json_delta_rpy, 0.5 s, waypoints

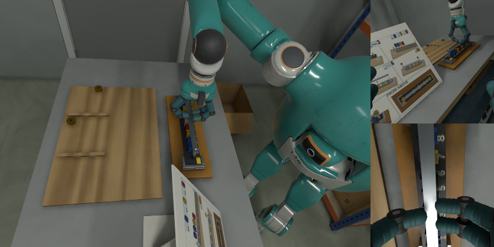R 340 -335 933, 1 0 -100, -79 62 -1, 8, tips 0 -14 130, 12 11 130, -12 11 131. L 419 159 1069, 15 -97 -20, -96 -9 -28, 126, tips 0 75 145, 12 -74 147, -12 -74 147. Base. Camera 709 -100 1439, -52 -35 -78, -69 70 15

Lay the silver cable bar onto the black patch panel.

{"right": {"position": {"x": 0.0, "y": 0.0, "z": -6.2}, "grip": 0.08, "thumb": {"thumb_x": 0.0, "thumb_y": -2.0, "thumb_z": 0.0}, "index": {"index_x": 0.0, "index_y": 1.5, "index_z": 0.0}, "middle": {"middle_x": 0.0, "middle_y": 1.5, "middle_z": 0.0}}, "base": {"forward": -0.1, "left": 0.0, "turn_left": 0.0}}
